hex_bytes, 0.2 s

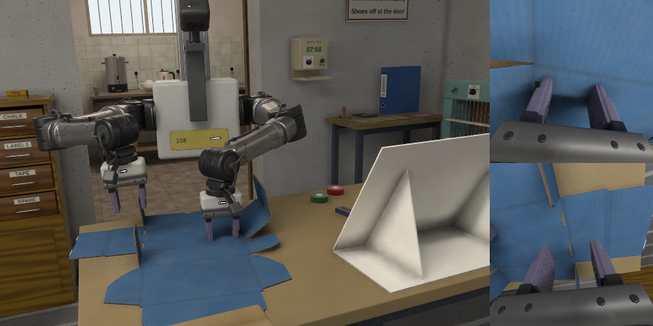R -280 329 960, 7 100 0, -98 7 -19, 50. L -68 416 974, 0 100 0, -98 0 -19, 51. Base. Camera 431, -1 24 97, 100 3 0

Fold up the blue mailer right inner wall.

75FB1E88F800800800778800800800800800800764800800800
